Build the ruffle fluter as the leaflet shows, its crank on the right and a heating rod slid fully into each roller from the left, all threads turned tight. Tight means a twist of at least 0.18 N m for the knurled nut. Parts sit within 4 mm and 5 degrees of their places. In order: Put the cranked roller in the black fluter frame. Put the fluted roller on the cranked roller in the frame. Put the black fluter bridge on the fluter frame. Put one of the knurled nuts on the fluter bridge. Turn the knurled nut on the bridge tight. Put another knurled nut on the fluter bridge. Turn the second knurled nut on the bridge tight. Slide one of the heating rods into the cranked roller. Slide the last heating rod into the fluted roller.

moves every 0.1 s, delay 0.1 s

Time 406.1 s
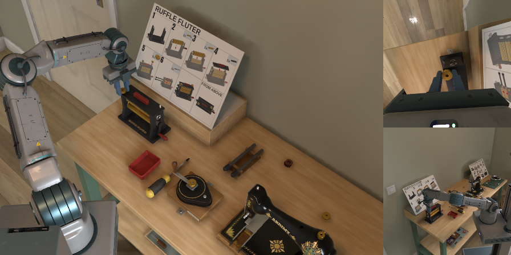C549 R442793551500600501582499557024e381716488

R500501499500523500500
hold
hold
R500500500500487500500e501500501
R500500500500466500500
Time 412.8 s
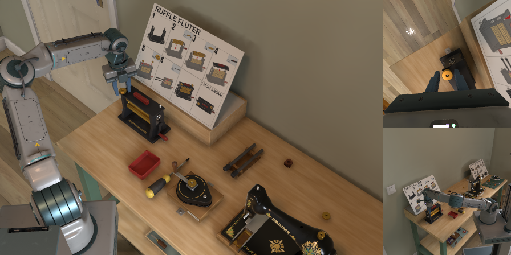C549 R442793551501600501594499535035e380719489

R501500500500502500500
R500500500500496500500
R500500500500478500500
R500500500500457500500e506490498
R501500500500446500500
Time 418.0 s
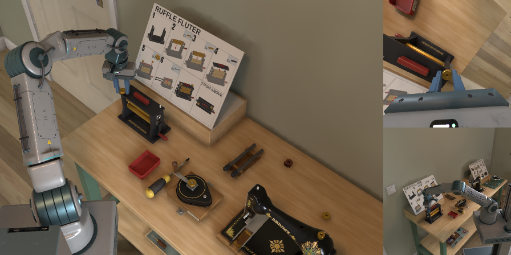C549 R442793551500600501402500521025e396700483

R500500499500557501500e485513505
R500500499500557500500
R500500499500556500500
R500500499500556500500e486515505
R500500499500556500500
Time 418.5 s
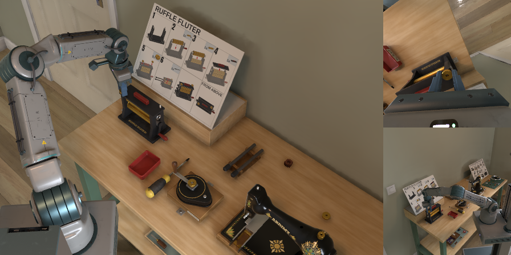C549 R442793551500600501466499594025e389706485

R500500499500557500500
R500500499500557500500e488515505
R500500499500556500500
R500500499500556500500e490517506
R500500499500557500500
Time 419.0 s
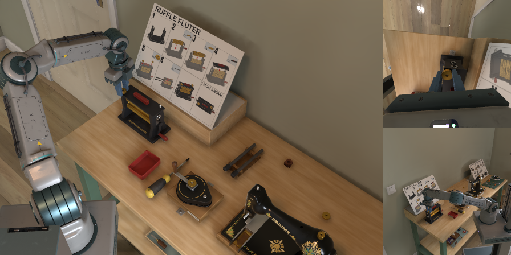C549 R442793551500600501561499579025e382714488

R501500499500553500510
R500500499500534500500
hold
R500500500500502500500
R500500500500496500500e500503502
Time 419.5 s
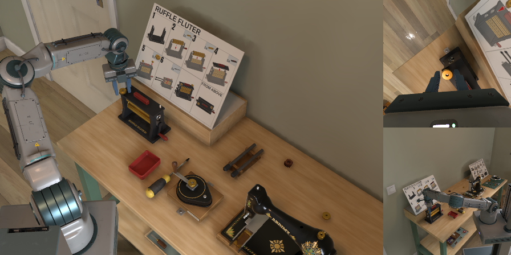C549 R442793550501600501595499530035e379719489

R500500500500478500500e503498501
R500501500500457500500
R500500500500446500500
R500499500500444500500e510485496
R500499500500443500500
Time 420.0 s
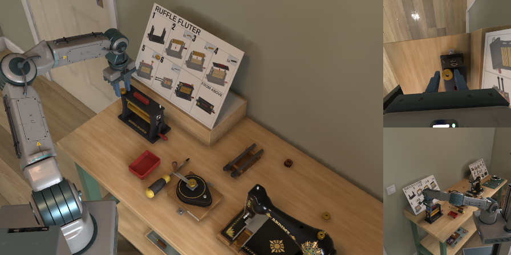C549 R442793551500600501562499579035e381716488

R500500500500443500500e510487496
R501499500500444500500
R500500500500444500500
R500500500500444500500e512486496
R500500500500443500500
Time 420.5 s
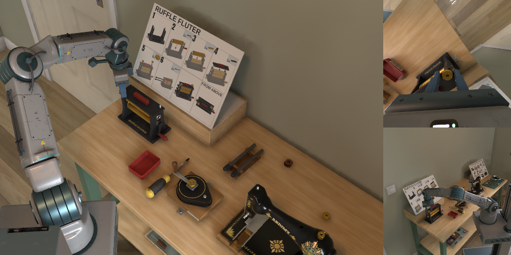C549 R442793551500600501466499594035e387708486

R500499500500443500500
R500499500500444500500e513488495
R501499499500444500500
R500500500500444500500
R500500500501444500500e515489495
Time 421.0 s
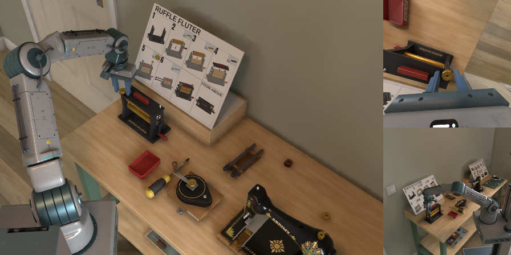C549 R442793550500600500402500522035e394702484

R500500500501444500500
R499500500500443500500
R501499500500443499500
R501499500500444500500e515492495
R500500499500444500500
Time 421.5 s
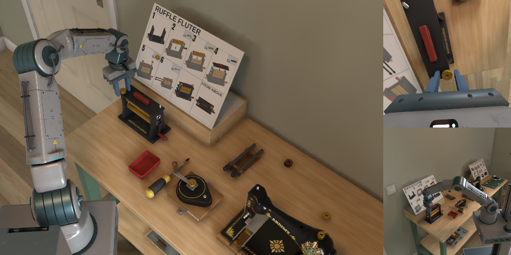C549 R442793551500600501430501429035e403696481

R500500500500444500500
R500500500500444500500
R500499500501444500500e515494496
R500499500501443500500
R500500500500443500500
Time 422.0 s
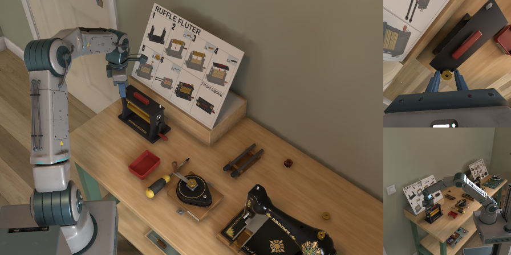C549 R442793551500600501522501402035e412693479

R501500500500448500500
R500500500500467500500
R499499500500487500500
hold
R500500500500500500465
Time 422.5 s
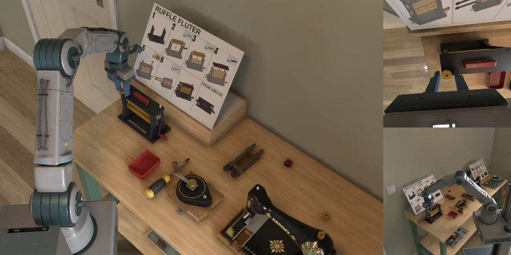C549 R442793551500600500574500433035e418691478

hold
hold
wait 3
R500500499500522500500e490502502
R500500499500545500500
R500500499500556500500
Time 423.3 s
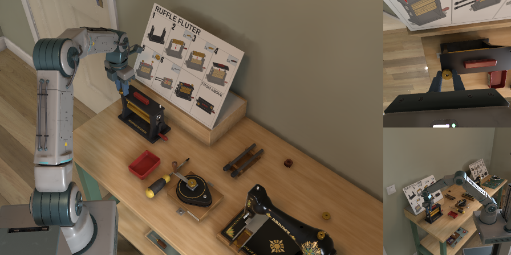C549 R442793551500600501567500425024e416691478

R500501499500557500500
R500501499500557500500e482506504
R500501499500557500500
R500501499500557500500
R501501499500557500500e482508505
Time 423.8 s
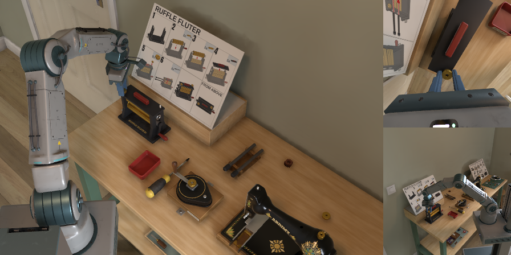C549 R442793551500600501473501404024e408694480

R501501499500557500500
R500501499499557500500
R500501499499557500500e482511506
R500501499499557500500
R500501499499557500500
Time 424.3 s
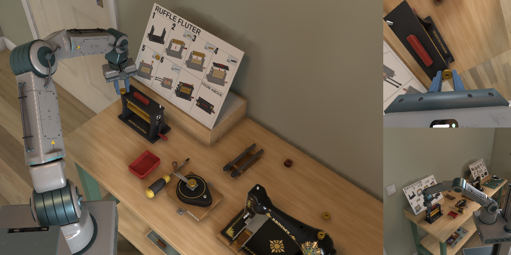C549 R442793551500600501404500471024e399698482

R500501499500557500500e483513506
R500501499500557500500
R500501499500557500500
R500501499500557501500e485515506
R500501499500557501500
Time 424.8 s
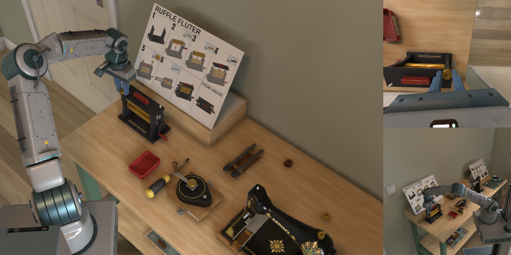C549 R442793551501600501425500566024e391704484

R500501499499557500500
R500501499499557500500e487516505
R500501499500557500500
R500501499500556500500e488516505
R500501499500556500500
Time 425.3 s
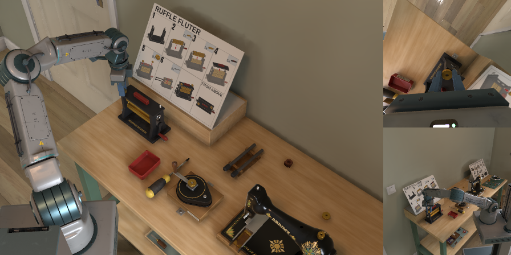C549 R442793551500600501515499599024e385711487

R500501499499557500500e489517505
R500501499499557500500
R500501499499553500511
R500501499500535500500e494511503
hold
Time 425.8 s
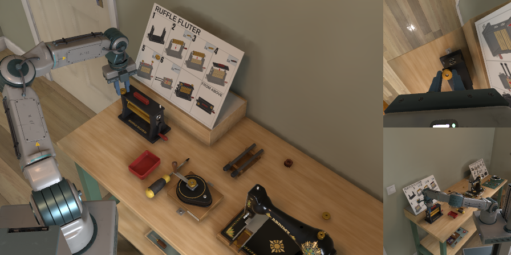C549 R442793551500600501591499542026e380718489

R500500500
R500499500500496500500
R501499500500477500500
R500500500500457500500
R500500500500446500500e508487497
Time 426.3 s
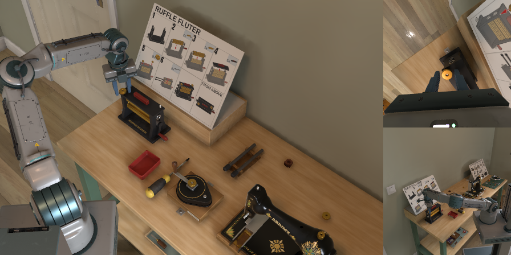C549 R442793550500600501591499541035e380719489

R500500500500444500500
R500500500500443500500
R500499500500443500500e510486496
R500499500500444500500
R500500500500444500500
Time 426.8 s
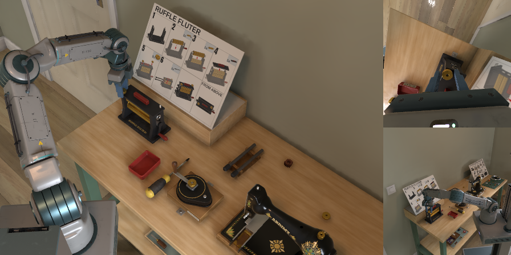C549 R442793551500600501515499599035e384711487

R501500500500444500500e512486495
R501499500501444500500
R499499500500444500500
R500499500500443500500e513488495
R500500500500443500500
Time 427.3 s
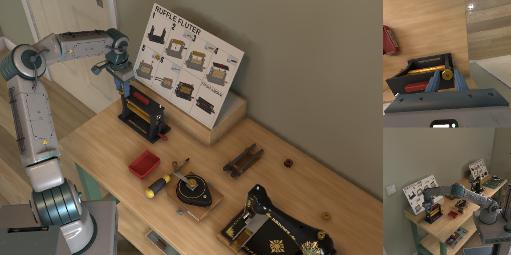C549 R442793551500600501425499566035e391704485

R500500500500444500500
R500499500500444500500
R500499500500444500500e515490495
R500500500501444500500
R500500500501444500500
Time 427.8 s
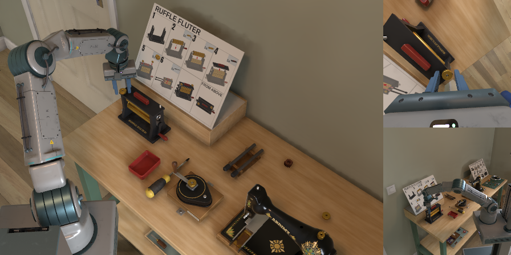C549 R442793551500600500404500472035e399698482

R501500499500443500500e515492496
R500500500500443500500
R499500501500444500500
R500499500501444500500
R501500499500444500500e515494496
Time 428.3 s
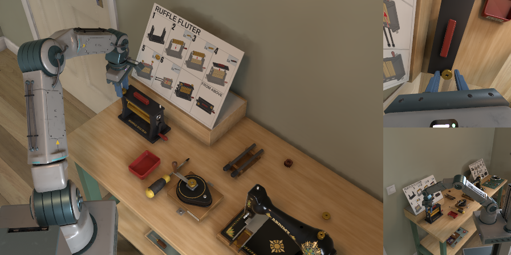C549 R442793551500600501473500404035e408694480

R500500500500444500500
R500500500500444500500
R501499500501447500500
R501499499501466500500
R499500500500487500500
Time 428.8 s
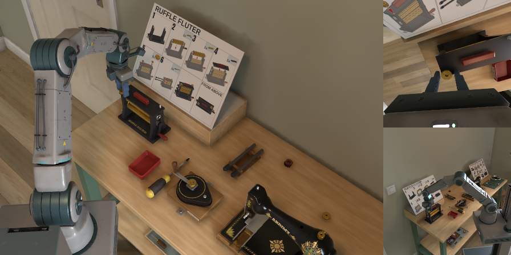C549 R442793550500600500565500424035e417691478

R499501500500498500500
R500500500500500500465
hold
hold
hold
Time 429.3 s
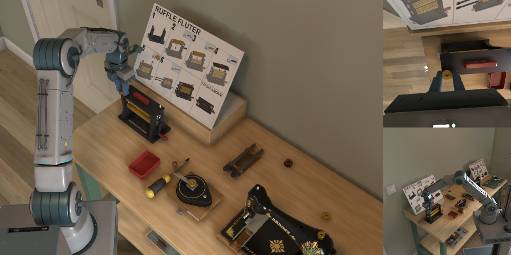C549 R442793551500600501574501433024e418691478

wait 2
R501500500500523500500e490503502
R501500500500545500500
R500500499500556500500
R500500499500557500500
R501500499499557500500e481506505
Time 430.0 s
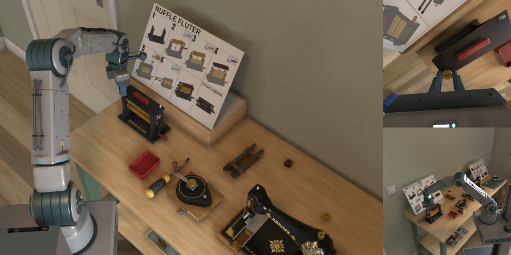C549 R442793551500600501523501403024e413692479

R501500499499557500500
R501500499499557500500
R501500499499557500500e482509505
R501500499499557500500
R501500499499556500500
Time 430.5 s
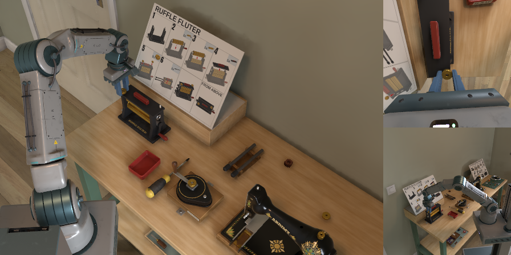C549 R442793551500600501429501429024e404695481

R501500499499556500500e482511506
R500500499499557500500
R500500498499557500500
R500500498500557501500e484513505
R500500498500557501500
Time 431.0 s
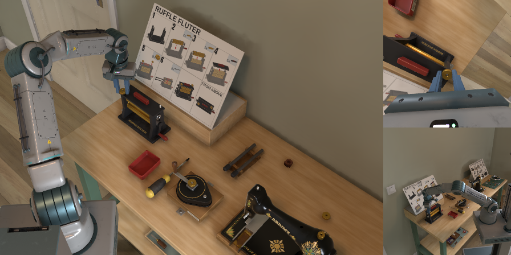C549 R442793551501600501403500522024e396700483

R500500498499556500500
R500500499499556501500e486514506
R500500499500557501500
R500500499500557500500
R500500499500556500500e486516505
